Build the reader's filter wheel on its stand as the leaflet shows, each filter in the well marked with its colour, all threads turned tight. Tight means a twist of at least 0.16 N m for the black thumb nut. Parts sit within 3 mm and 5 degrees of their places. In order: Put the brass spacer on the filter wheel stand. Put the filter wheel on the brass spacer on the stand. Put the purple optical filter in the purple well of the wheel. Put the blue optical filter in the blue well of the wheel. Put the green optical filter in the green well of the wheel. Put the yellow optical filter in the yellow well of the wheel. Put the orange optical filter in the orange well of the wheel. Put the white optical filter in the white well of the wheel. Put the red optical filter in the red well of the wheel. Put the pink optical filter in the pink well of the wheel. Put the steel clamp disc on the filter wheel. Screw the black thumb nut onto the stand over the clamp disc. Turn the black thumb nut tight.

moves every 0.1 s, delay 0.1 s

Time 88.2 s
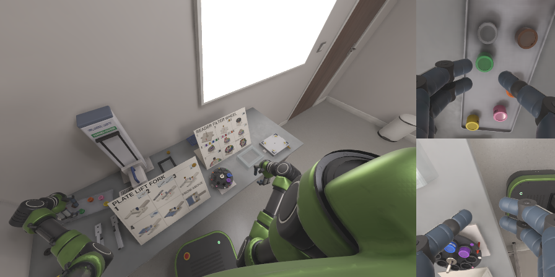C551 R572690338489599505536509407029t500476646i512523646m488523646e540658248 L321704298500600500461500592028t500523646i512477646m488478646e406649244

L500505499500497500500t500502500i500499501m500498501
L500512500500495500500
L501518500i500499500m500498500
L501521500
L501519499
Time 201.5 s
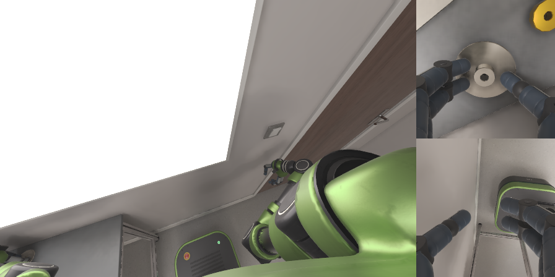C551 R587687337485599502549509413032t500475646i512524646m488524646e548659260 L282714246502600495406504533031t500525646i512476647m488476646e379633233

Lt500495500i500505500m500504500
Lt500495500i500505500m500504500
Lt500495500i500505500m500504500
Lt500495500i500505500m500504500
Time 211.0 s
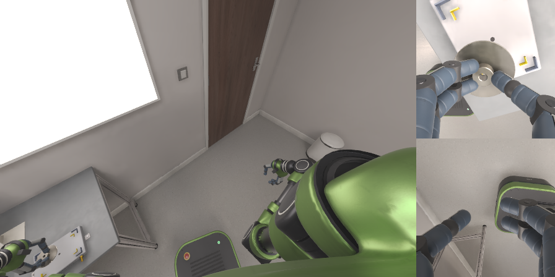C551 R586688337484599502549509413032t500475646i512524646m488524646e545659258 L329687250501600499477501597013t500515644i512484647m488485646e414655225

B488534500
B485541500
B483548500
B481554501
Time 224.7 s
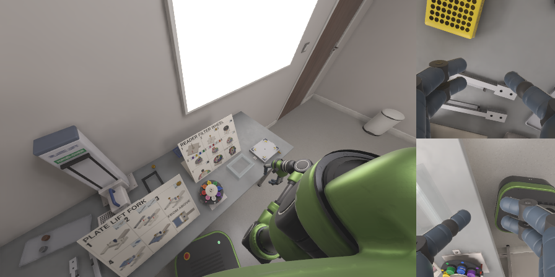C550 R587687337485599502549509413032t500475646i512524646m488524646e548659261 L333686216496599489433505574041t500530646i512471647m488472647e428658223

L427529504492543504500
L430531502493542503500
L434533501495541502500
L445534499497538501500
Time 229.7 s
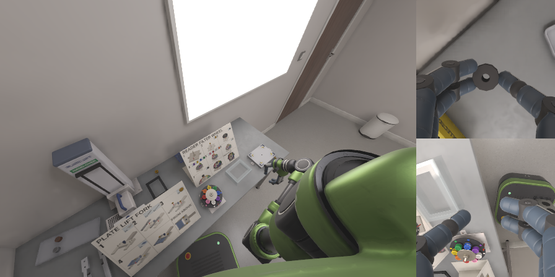C550 R587686337485599502549509413032t500475646i512524646m488524646e548658261 L298714216470595493511510599022t500522645i512483647m488483647e397645217

R501472500e500472500 L501471500e500472500
R501473499e500472500 L501472499e500472500
R501475499e499472499 L501474499e500472500
R501481499e498474498 L501480499e499473500
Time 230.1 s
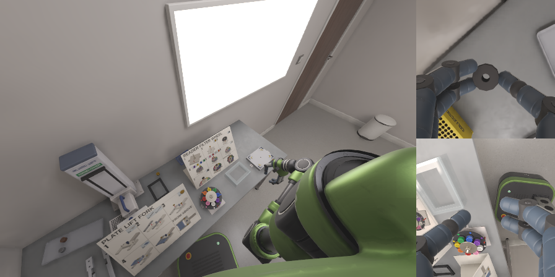C550 R587686337485599502549509413032t500475646i512524646m488524646e548658261 L298714216470595493511510599022t500522645i512483647m488483647e397645217

Le499482500
L501494500
hold
hold
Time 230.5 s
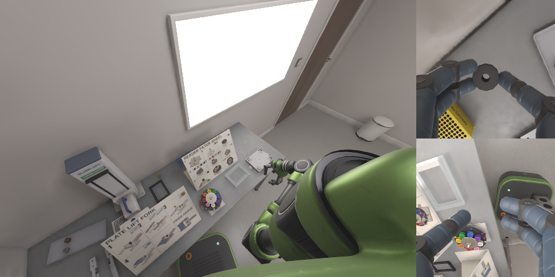C550 R587688337485599502549509413032t500475646i512524646m488524646e548659261 L298716216470595493511510599022t500522645i512483647m488483647e397646217

hold
hold
L513497507499502500500
L526494516498504500500
L541490529497506500500
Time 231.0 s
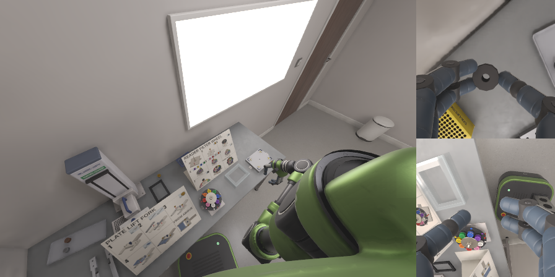C550 R587687337485599502549509413032t500475646i512524646m488524646e548659261 L300715217470595493512511599022t500522645i512483647m488483647e400648218

L551484538496507500500
L558479546496508500500t500493498i500506498m500504498
L562475550496508499500t500492498i500507498m500505498
L564472552496508499500t500491497
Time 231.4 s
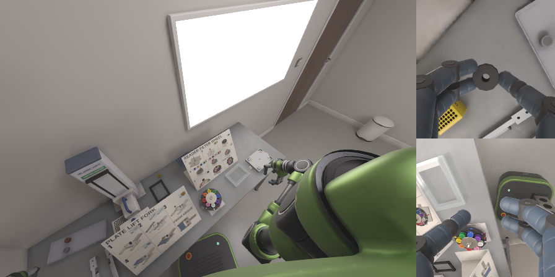C550 R587687337485599502549509413032t500475646i512524646m488524646e548659260 L315710229469595492519515597022t500522645i512483647m488483646e417655224

L564471553497508499500i500508497
L564471552497508499500
L565471552498509499500
L565471551498508498500
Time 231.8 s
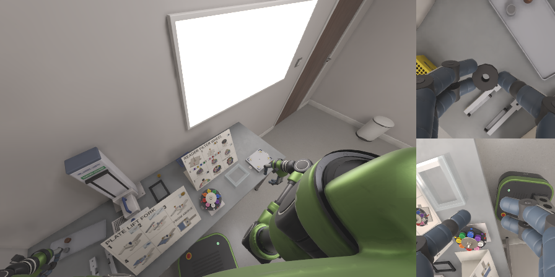C551 R587687337485599502549509413032t500475646i512524646m488524646e548659260 L334702246469595490528519594021t500521645i512482647m488483646e434658227

L566471550498508498500
L567471548498508498500
L568472547499508498500
L569472546499507498500
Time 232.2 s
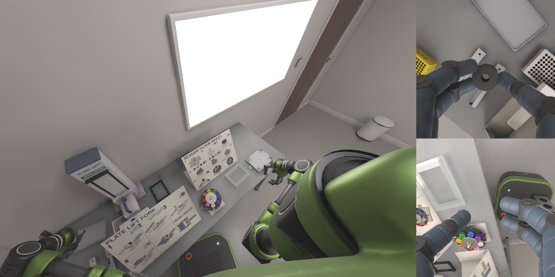C551 R587687337485599502549509413032t500475646i512524646m488524646e547659260 L355692262469595490536521591021t500521645i512482647m488483646e446659225

L570473545500507498500
L571474544500507498500
L572475543500507498500
L573477541501507498500
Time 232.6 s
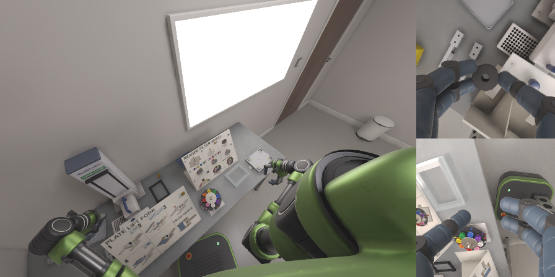C551 R587687337485599502549509413032t500475646i512524646m488524646e547659260 L377684276470595491543522587021t500521645i512482647m488483646e452658219

L574478540501507498500
L576480538501507498500
L578481537501507498500
L579484534501506498500
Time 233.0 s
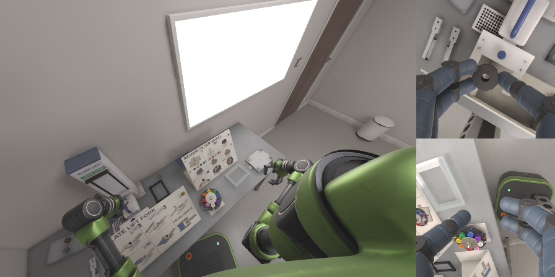C551 R587687337485599502549509413032t500475646i512524646m488524646e547659260 L400677289470595494550521584021t500521645i512482647m488483646e451658213

L580486533502506498500
L581489531502506498500
L583491530502507498500
L584494529502507498500
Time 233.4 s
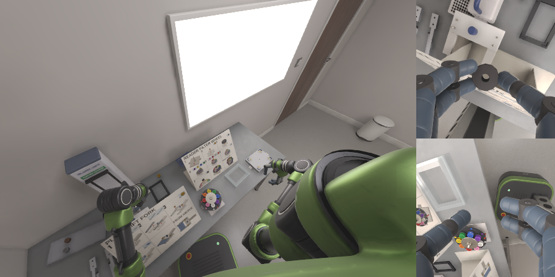C551 R587687337485599502549509413032t500475646i512524646m488524646e547659260 L425673300470595497556520581021t500521645i512482647m488483646e445658214

L584498527503507498500
L585503526503507497500
L585508524503507497500
L585514523503507498500
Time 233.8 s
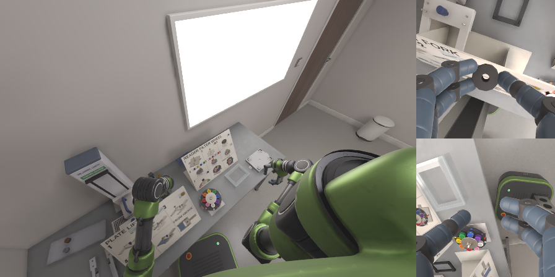C551 R587687337485599502549509413032t500475646i512524646m488524646e547659260 L451672309471596501562518577021t500521645i512482647m488483646e443659222

L583520521503507498500
L581528520503507499500
L577536519503508498500
L572546518503508499500
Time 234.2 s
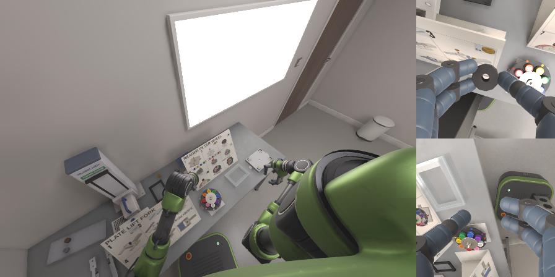C551 R586687337485599502549509413032t500475646i512524646m488524646e547659260 L477679316472596506567515572021t500521645i512482647m488483646e446659230

L565555516503508499500
L555565514504508499500
L545573511504508499500
L534578508504508499500
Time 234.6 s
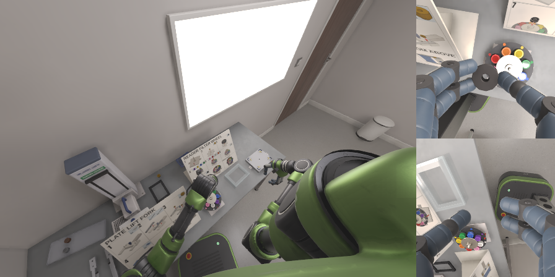C551 R586688337485599502549509413032t500475646i512524646m488524646e547659260 L496696321473596510573514567021t500521645i512482647m488483646e450658235

L524579506504508499500
L515574503504508499500
L508564501503507499500
L503543500
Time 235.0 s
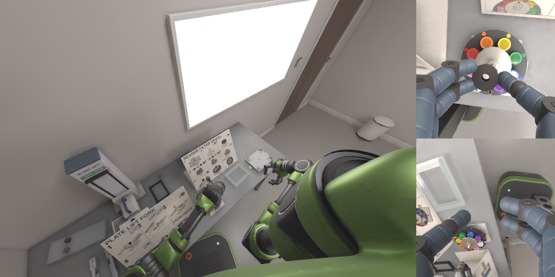C551 R586687337485599502549509413032t500475646i512524646m488524646e547659260 L504720323474595516579511561021t500521645i512482647m488483646e452658236

hold
L500508499
Lt500495499i500506498m500504499
hold
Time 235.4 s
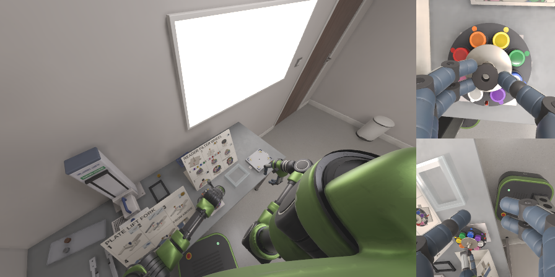C551 R586688337485599502549509413032t500475646i512524646m488524646e547659260 L505728324475595518580510559021t500521645i512482647m488483646e452658236

L499500499
L499501499
L498503500501500500500
L498505500
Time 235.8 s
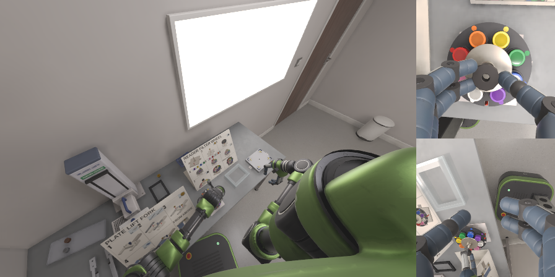C551 R586687337485599502549509413032t500475646i512524646m488524646e547659260 L505728324475595518580510559022t500522645i512482647m488483646e452658236

L498507500
L498508499
L499508499
L499507499
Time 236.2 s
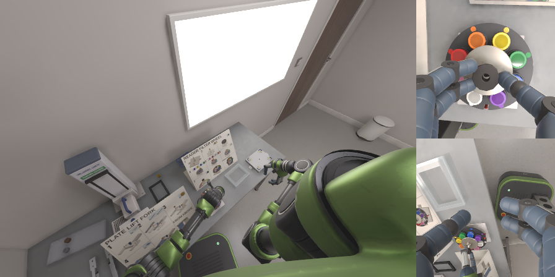C551 R586687337485599502549509413032t500475646i512524646m488524646e547659260 L504731324475595518580510559022t500522645i512482647m488483646e452658237

hold
hold
hold
L499500499500517499500
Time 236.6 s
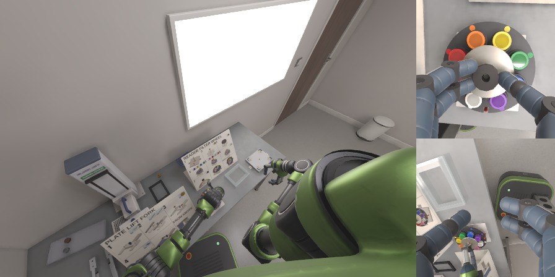C551 R586687337485599502549509413032t500475646i512524646m488524646e547659260 L504732324475595519580510559022t500522645i512483647m488483646e452658237

L498500498500535500500
L497500498500550500500
L497500498501558500500t500493498
L497501498501563499500t500492497i500507498m500504498
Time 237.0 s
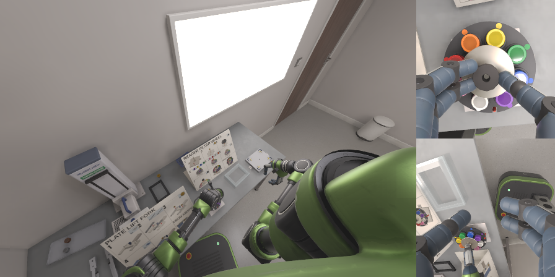C551 R586687337485599502549509413032t500475646i512524646m488524646e547659260 L504732324482595526596511527022t500522645i512483647m488484646e449658235

L497501499500569499500t500490497m500504498
L497501499500575499500t500491497
L497501500500578499500
L497501500500580499500
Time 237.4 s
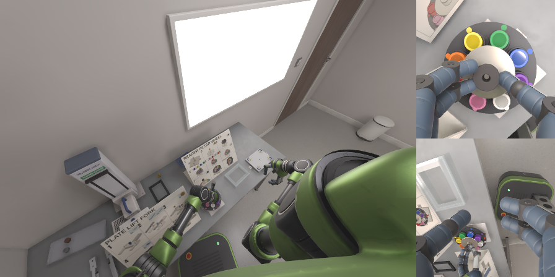C550 R586687337485599502549509413032t500475646i512524646m488524646e547659260 L504732324504595532589511455021t500522645i512483647m488484646e450658240

L497501501499580500500
L497500501499581501500
L498500502499581501500
L498500502499581502500
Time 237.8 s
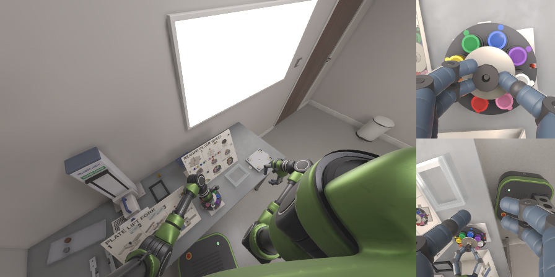C550 R587687337485599502549509413032t500475646i512524646m488524646e547659260 L504733324527594518523512403021t500521645i512483647m488484645e456653256

L499500502499580502500
L499500502499580502500
L500500502500580502500
L500500501500579502500
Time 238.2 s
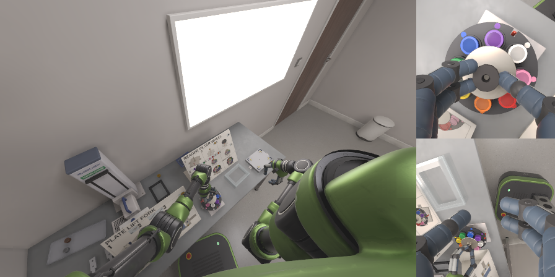C551 R586687337485599502549509413032t500475646i512524646m488524646e547659260 L504733324531595491441512420021t500521645i512483647m488484645e466643272

L500499500500561502500
L499499500500538502500
hold
Lt500493498m500503499
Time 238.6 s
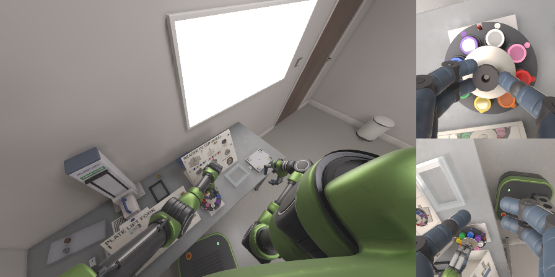C551 R586688337485599502549509413032t500475646i512524646m488524646e546659260 L504733324519595474405511470021t500521645i512483647m488484646e472638277

L499500499501502501500t500492498m500504499
Li500508498m500505499
L499500499
Lt500495499i500505498m500503499
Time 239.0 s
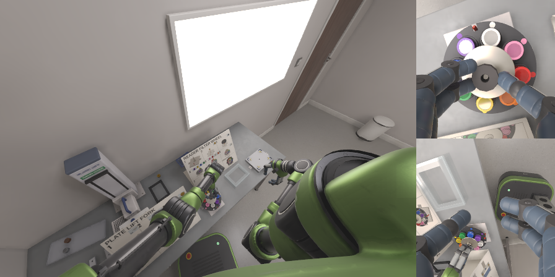C551 R586687337485599502549509413032t500475646i512524646m488524646e547659260 L504733324518595474404510473021t500521645i512482647m488483646e473637277

L499500499501499500500t500499500i500501500m500501500
L499500499501498500500t500501500i500499500m500499500
Lt500503500i500498500m500497500
L499500498500490500500t500504500i500496500m500496500
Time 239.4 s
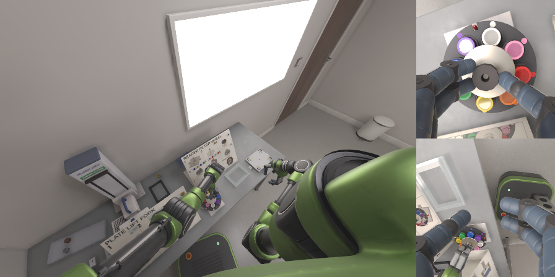C551 R586687337485599502549509413032t500475646i512524646m488524646e547659260 L504733324518595475405511471024t500523645i512480647m488482646e472638276

L498500497500470500500t500504500i500496500m500496500
L498499497501449500500t500501500i500495500m500496500
L498499496503434501500m500496500
L498499496504427503500t500501500
